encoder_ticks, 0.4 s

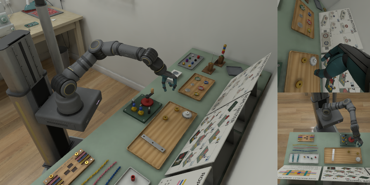R joints -62 62 -93 83 82 62 -55, 601 108 159, 10 -22 -97, 92 40 0, 18, tips 12 18 105, 13 60 106, 5 36 62. Torso joints 427. Base. Camera 629 -724 826, -17 74 -65, 97 23 0
1339,2750,986,2988,2983,2756,1423,18,12,18,105,13,60,106,5,36,62,427,0,0,2048

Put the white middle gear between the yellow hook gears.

1464,2762,1089,2872,3075,2732,1171,18,12,18,105,13,60,106,5,36,62,428,0,0,2048
